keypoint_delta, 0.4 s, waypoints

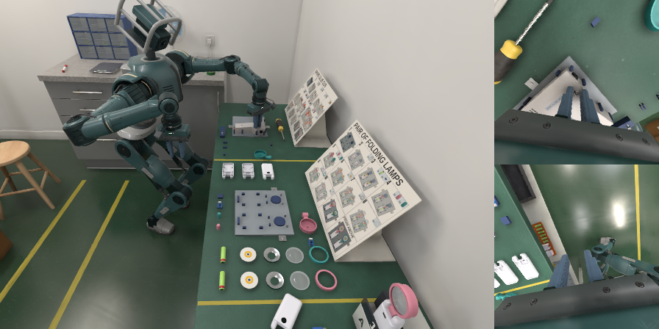R -245 575 803, 1 100 1, -100 1 5, 29. L 79 639 1170, 0 100 0, -79 0 -61, 15. Base. Camera 695, 2 61 79, 100 -4 0

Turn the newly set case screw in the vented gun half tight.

R500500500 L500500500522500487478500513 B500500500
